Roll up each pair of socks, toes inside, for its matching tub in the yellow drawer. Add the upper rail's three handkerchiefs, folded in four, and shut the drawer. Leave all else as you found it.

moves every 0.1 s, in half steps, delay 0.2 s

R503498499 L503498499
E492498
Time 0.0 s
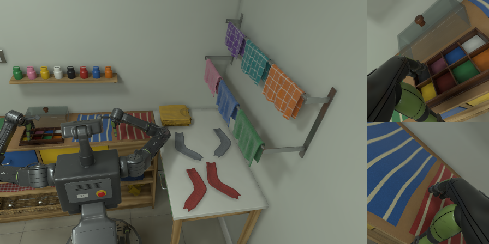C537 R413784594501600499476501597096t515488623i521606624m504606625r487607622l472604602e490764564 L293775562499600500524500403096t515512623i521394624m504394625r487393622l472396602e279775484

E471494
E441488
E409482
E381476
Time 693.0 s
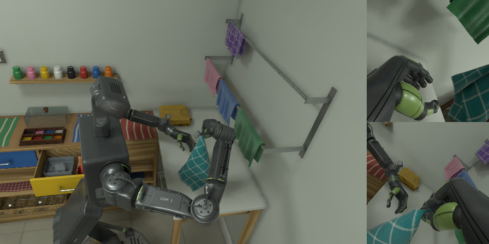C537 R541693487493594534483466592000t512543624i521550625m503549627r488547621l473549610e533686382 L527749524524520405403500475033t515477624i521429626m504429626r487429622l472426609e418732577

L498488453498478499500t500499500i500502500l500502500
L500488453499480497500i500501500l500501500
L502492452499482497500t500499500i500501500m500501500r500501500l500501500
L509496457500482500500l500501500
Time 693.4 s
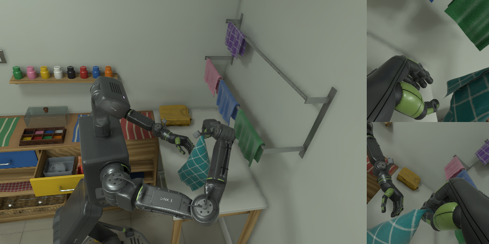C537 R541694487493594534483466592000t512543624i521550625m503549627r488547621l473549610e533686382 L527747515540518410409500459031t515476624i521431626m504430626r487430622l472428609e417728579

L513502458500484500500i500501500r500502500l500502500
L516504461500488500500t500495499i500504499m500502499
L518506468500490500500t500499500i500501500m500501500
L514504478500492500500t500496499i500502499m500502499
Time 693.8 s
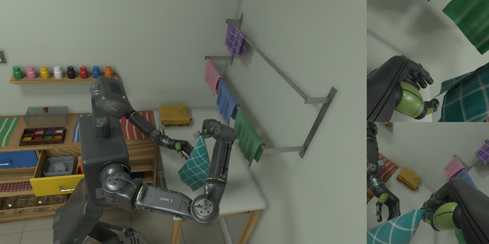C537 R541694487493594534483466592000t512543624i521550625m503549627r488547621l473549610e533686382 L529747506551517416414500448029t515475624i521432626m504431626r487431622l472429609e425727580

L510504484t500501500i500499500m500501500
L505500491500498500500
Lt500502501
hold
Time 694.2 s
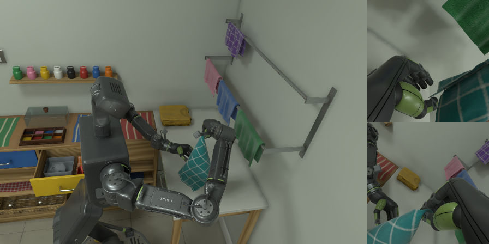C537 R541694487493594534483466592000t512543624i521550625m503549627r488547621l473549610e533686382 L533748501555517418417500445024t515472624i521433625m504433625r488432622l472430609e431730577

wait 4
L497500501
hold
L498498499
hold
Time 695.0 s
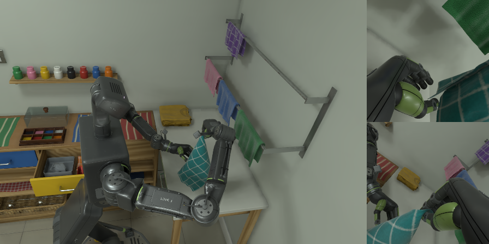C537 R541694487493594534483466592000t512543624i521550625m503549627r488547621l473549610e533686382 L533748502555517418417500444026t515474625i521433625m504433625r488432622l472430609e432731577

hold
L502498494
L503500491500502500500t500498499i500499500r500501500l500501500
L507500487t500499499i500501500
L509500486500502500500t500499500i500499500r500502500l500501500
L512500485500502500500t500495499i500502500m500501500r500501500l500501500
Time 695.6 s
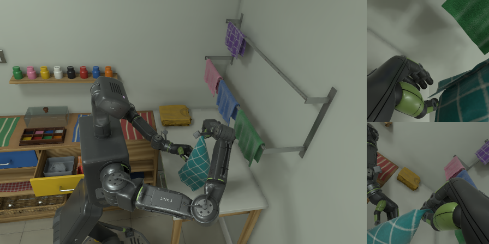C537 R541694487493594534483466592000t512543624i521550625m503549627r488547621l473549610e533686382 L533748501554517418417500445026t515474624i521432625m504433625r488432622l472430609e433731577

L510502484500504500500t500499500r500501500l500501500
L509502486t500496499i500503500m500502500
L509500486t500502500i500499500m500499500
L506500489501502498500t500495499i500502499m500501499
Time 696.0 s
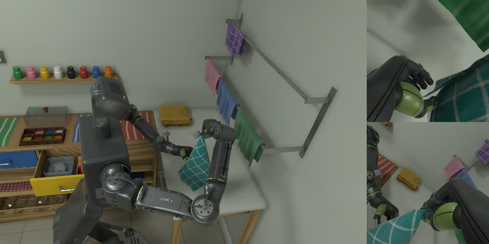C537 R541694487493594534483466592000t512543624i521550625m503549627r488547621l473549610e533686382 L536749498553517417416500446022t515470624i521434625m504434625r488434622l472431609e436732575

L503500492t500502501i500500501m500500501
Li500500501m500500501
hold
hold
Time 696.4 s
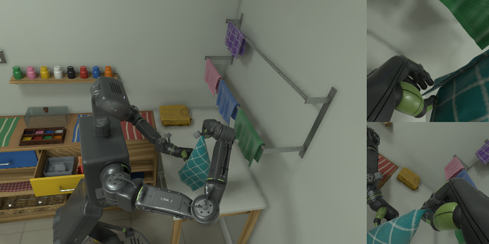C537 R541694487493594534483466592000t512543624i521550625m503549627r488547621l473549610e533686382 L538749496552517416415500448019t515468623i521435625m504434625r488434622l472432609e438733574

Lt500501500
hold
hold
hold
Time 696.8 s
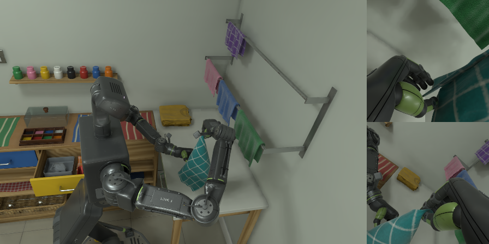C537 R541694487493594534483466592000t512543624i521550625m503549627r488547621l473549610e533686382 L538749495552517416415500448022t515471624i521434626m504434626r488434622l472432609e438733574

hold
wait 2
Lt500495500i500507499m500506499r500505500l500505500
hold
Li500506500m500506500r500505500l500506500
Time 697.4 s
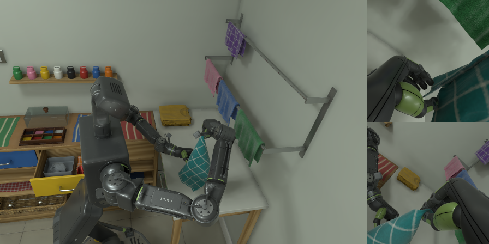C537 R541694487493594534483466592000t512543624i521550625m503549627r488547621l473549610e533686382 L538749495552517416415500448023t515472624i521434626m504434626r488434622l472432609e438733574

Lt500496500i500504500m500504500r500505500l500506500
Lt500496500i500504500m500505500r500505500l500506500
Lt500496500i500505500m500505500r500505500l501506500
Lt500496500i500505500m500505500r500505500l501506500
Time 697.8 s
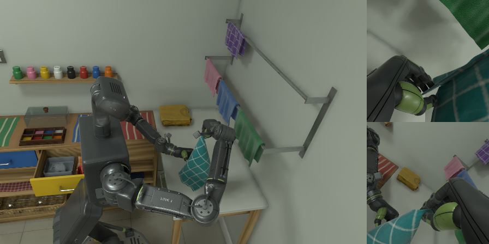C537 R541694487493594534483466592000t512543624i521550625m503549627r488547621l473549610e533686382 L538749495552517416415500448010t515467624i521442625m504441625r488440622l472439609e438733574

Lt500496500i500505500m500505500r500505500
Lt500496500i500505500m500505500r500505500l500505500
Lt500495500i500505499m500505500r500505500l500505500
Lt500494500i500505499m500505500r500505500
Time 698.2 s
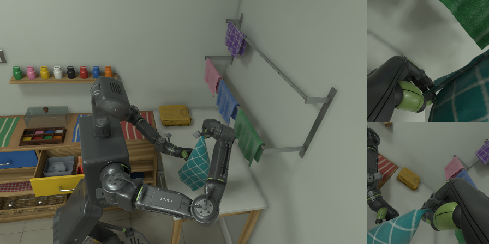C537 R541694487493594534483466592000t512543624i521550625m503549627r488547621l473549610e533686382 L538749495552517416415500448000t515462624i521447626m504447625r487447622l473446609e438733574

Lt500492499
Lt500494499i499504499m500502499
Lt501486495i499508497m501504497
Lt502478491i498512495m501507496
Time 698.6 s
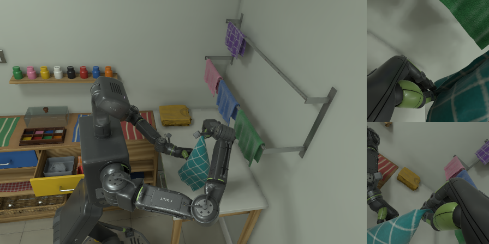C537 R541694487493594534483466592000t512543624i521550625m503549627r488547621l473549610e533686382 L538749495552517416415500448000t515461626i522449626m503451626r487452622l472451609e438733574

Lt503474489i498515494m501508496
hold
hold
hold
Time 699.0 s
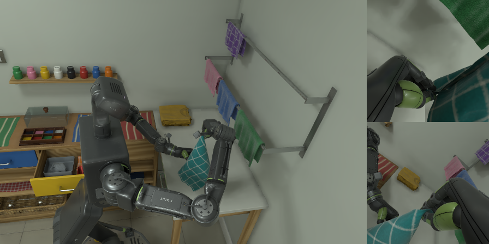C537 R541694487493594534483466592000t512543624i521550625m503549627r488547621l473549610e533686382 L538749495552517416415500448000t515459625i521448626m504453625r487453622l473451609e438733574

hold
hold
hold
R499500497 L501496504500506500500
R500502494503500499500 L502494511499512502500
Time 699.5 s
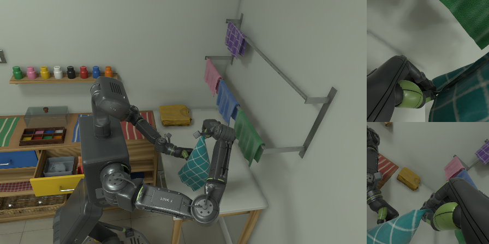C537 R541694487493594534483466592000t512543624i521550625m503549627r488547621l473549610e533686382 L538749495552517416415500448000t515460625i521449626m504453625r487453622l473451609e438733574

R503504491503502499500 L503490520497518501500
R506506489502502501500 L504488525498524499500
R507508487502504501500 L505488527500526500500
R507508486504504499500 L506488530502526501500
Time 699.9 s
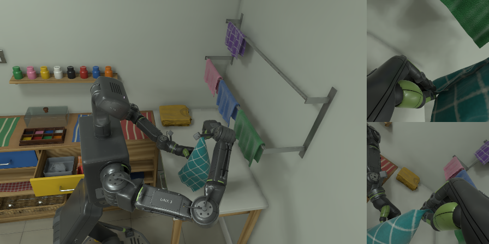C537 R541694486494594535483465592000t512543624i521550625m503549627r488547621l473549610e532687381 L538748498544517412411499455000t515460625i521449626m504453625r487453622l473451609e437731576

R507508486504504499500 L506486532502526501500
R507510486504504501500 L504484531502526501500e499510496
R509512486 L504484531506524500500
R508510488503502499500 L503486529512522502500
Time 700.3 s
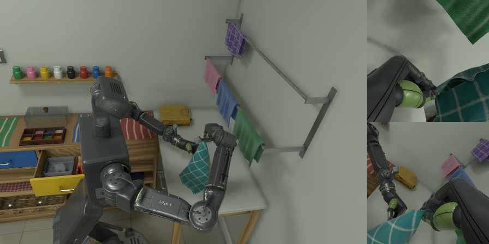C537 R543696483495593537486463592000t512543624i521550625m503549627r488547621l473549610e531689378 L539746504526517405404499473000t515459625i521449626m504453625r487453622l473451609e436729577

R508510488504504499500 L503482527515522501500
R507512487504504501500 L504482525518520502500
R507512487502504501500 L504480525521514501500
R508512488502504501500 L503476527523508500500
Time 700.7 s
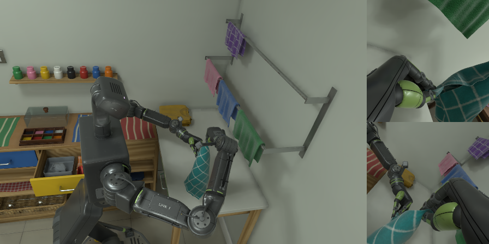C537 R546699481496592539488460591000t512543624i521550625m503549627r488547621l473549610e530692375 L539743511509525404400500490000t515459625i521449626m504453625r487453622l473451609e439727578

R507514492504504499500 L500478523525506501500
R505514493504504499500 L501478520527504501500
R505512491 L501478515528502499500
R505512493502502501500 L502478513526502499500
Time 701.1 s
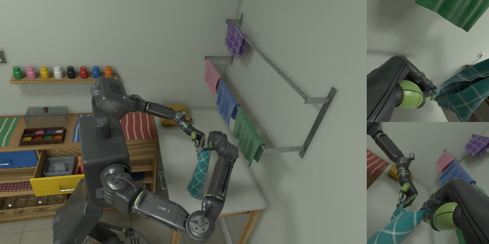C537 R548702479496591542491458590000t512543624i521550625m503549627r488547621l473549610e529695372 L540740517501541409400500498000t515459625i521449626m504453625r487453622l473451609e442719580

R504512495502502501500 L502478513525500501500
R504512495503504499500e496500492 L502478513527500501500
R504512495503504499500 L500478511527500501500
R503512497502502501500 L500478511525498501500
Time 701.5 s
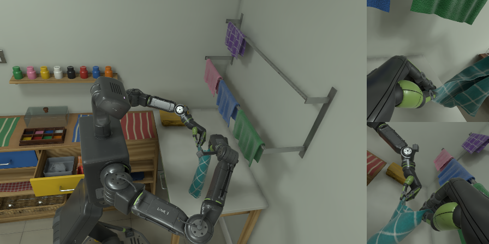C537 R550706478497590543493457590000t512543624i521550625m503549627r488547621l473549610e528697370 L541737521501558419400500499000t515459625i521449626m504453625r487453622l473451609e443710582

R503514497504502501500 L501478509525496501500
R503514499 L501480509525496501500
R503514499503504499500 L502480507525496501500e513464498
R503514499 L502480507527496501500
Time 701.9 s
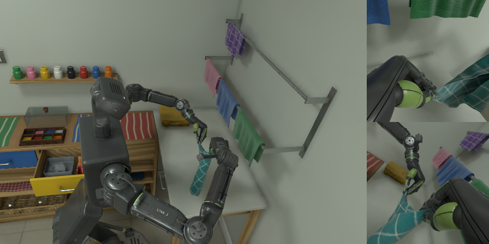C537 R551709477498589545495455589000t512543624i521550625m503549627r488547621l473549610e527698368 L541733524501573432400499497000t515459625i521449626m504453625r487453622l473451609e445702583

R503514497502502501500 L502478507527496501500
R503516497502502501500 L501480509525496501500
R504516499504504499500 L502476507525494501500
R504516501504504499500 L502476507527494503500
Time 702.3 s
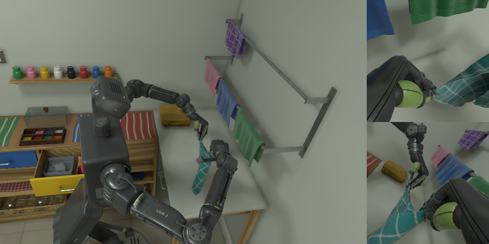C537 R552712477499589546497454589000t512543624i521550625m503549627r488547621l473549610e527700367 L542730527503585448400499494000t515459625i521449626m504454625r487453622l473451609e447695583

R504518501502504501500 L504476508527494503500
R503518503503504499500 L504476506525496502500
R501518503 L502476505522496504500
R501516503502502501500 L502478505520496503500
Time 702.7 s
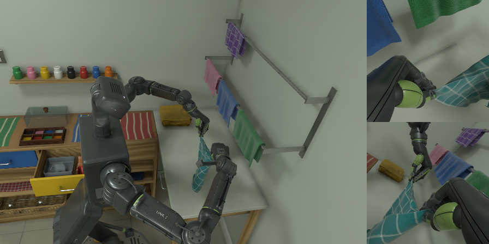C537 R553717478500588548500452588000t512543624i521550625m503549627r488547621l473549610e526702367 L543726530504594466401500489000t515459625i521449626m504454625r487453622l473451609e451689581

R501512503502502501500 L502484505516496502500
R499508502502502501500 L501488503512498502500
L499492502506498500500
hold
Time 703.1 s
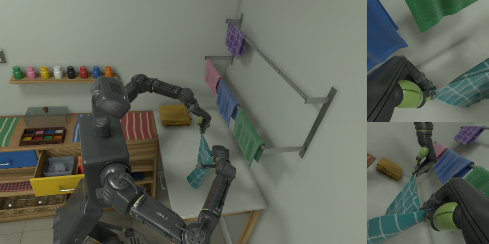C537 R554720478501587550501450587000t512543624i521550625m503549627r488547621l473549610e526704367 L544722531503598480401500486000t515459625i521449626m504454625r487453622l473451609e455685579

L496498499500500500500
hold
R498498499
hold
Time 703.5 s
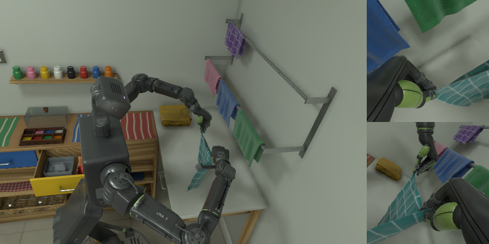C537 R554721479501587550502450586000t512543624i521550625m503549627r488547621l473549610e525705366 L545721532502598483401500485000t515459625i521449626m504454625r487453622l473451609e455684579

hold
hold
hold
hold
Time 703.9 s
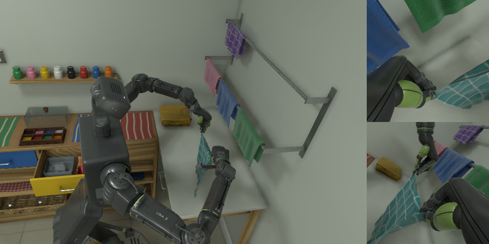C537 R555721479501587550502450586000t512543624i521550625m503549627r488547621l473549610e525705366 L545721532502598483401500485000t515459625i521449626m504454625r487453622l473451609e455684579

hold
hold
hold
hold
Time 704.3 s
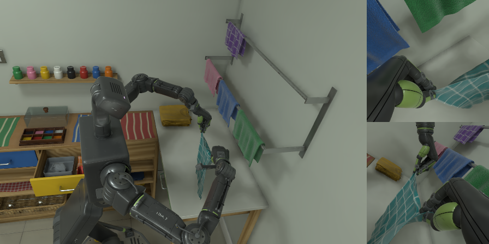C537 R555721479501587550502450587000t512543624i521550625m503549627r488547621l473549610e525705366 L545721532502598483401500485000t515459625i521449626m504454625r487453622l473451609e455684579

hold
hold
hold
hold
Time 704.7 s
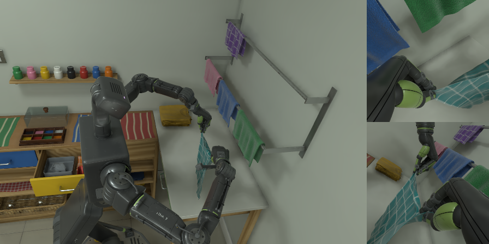C537 R555721479501587550502450586000t512543624i521550625m503549627r488547621l473549610e525705366 L545721532502598483401500485000t515459625i521449626m504454625r487453622l473451609e455684579

hold
hold
hold
hold
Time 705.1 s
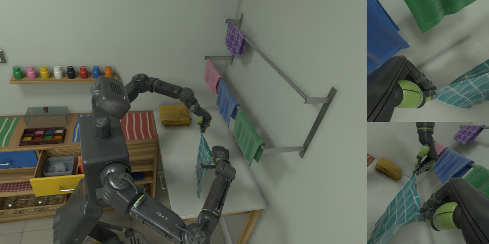C537 R555721479501587550502450586000t512543624i521550625m503549627r488547621l473549610e525705366 L545721532502598483401500485000t515459625i521449626m504454625r487453622l473451609e455684579

hold
hold
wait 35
R502500501 L502500501505500498500
R508502501 L506502500511500493500
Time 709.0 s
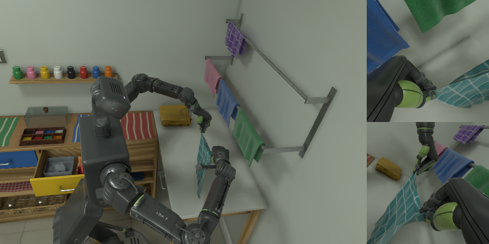C537 R555721479501587550502450586000t512543624i521550625m503549627r488547621l473549610e525705366 L545721532502598483401500485000t515459625i521449626m504454625r487453622l473451609e455684579

R515508501498502499500 L511506500516498491500e511492493
R517512500498504499500 L513512500521498488500
R515516501498504499500 L511518500521498488500
R510520501498504499500 L508522501517498489500
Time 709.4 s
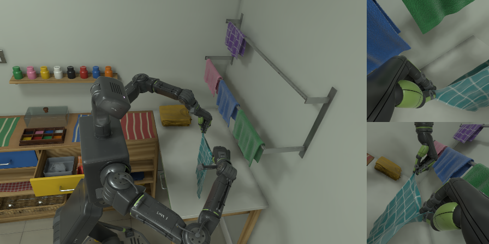C537 R557722479501587550502450587000t512543624i521550625m503549627r488547621l473549610e526705367 L546722532506599490401505485000t515459625i521449626m504454625r487453622l473451609e456683578

R502524501498506499500 L500526500
R494528498498506499500 L494528500503500499500
R488526498498506499500 L487528500
R484524498498504499500 L484526498
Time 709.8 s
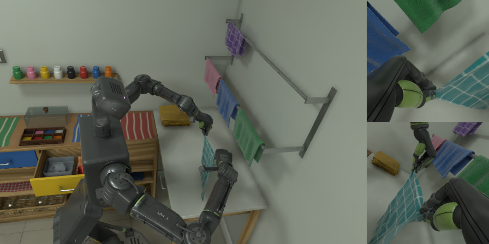C537 R559727479503588548505452587000t512543624i521550625m503549627r488547621l473549610e526707368 L549727533513599502402514485000t515459625i521449626m504454625r487453622l473451609e458685577

R480520497498504499500 L478520496
R475518493498504499500e494494487 L474516495
R470514494500504500500 L472514494
R470508496 L470510494
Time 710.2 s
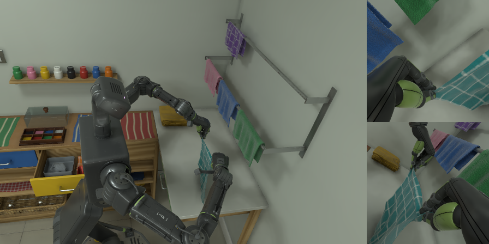C537 R557733479505588547508453588000t512543624i521550625m503549627r488547621l473549610e525708366 L546733533513599502402514485000t515459625i521449626m504454625r487453622l473451609e457687578

R470508494500502500500 L468508495
R469510493 L470510496
R470512494 L470512494e487502506
R472514494 L472512494e487500506
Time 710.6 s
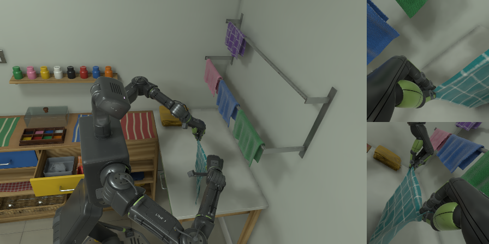C537 R551736477506588547510453588000t512543624i521550625m503549627r488547621l473549610e523707362 L540736531513599502402514485000t515459625i521449626m504454625r487453622l473451609e453689580

R472514494 L472512494e490502503
R472514494 L472516494
R472514494 L472514494
R472516496 L472516494499500502500
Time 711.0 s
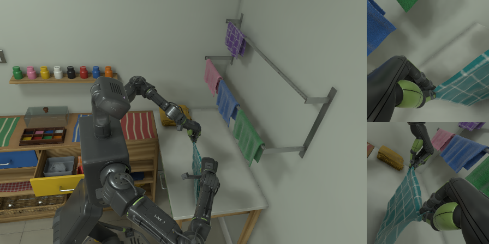C537 R545739476506588547510453588000t512543624i521550625m503549627r488547621l473549610e521707360 L534739530513599502402514485000t515459625i521449626m504454625r487453622l473451609e450690582

R472516496 L474516495
R474516495 L474516495501500503500
R474516495 L474516495
R474518495 L474518495
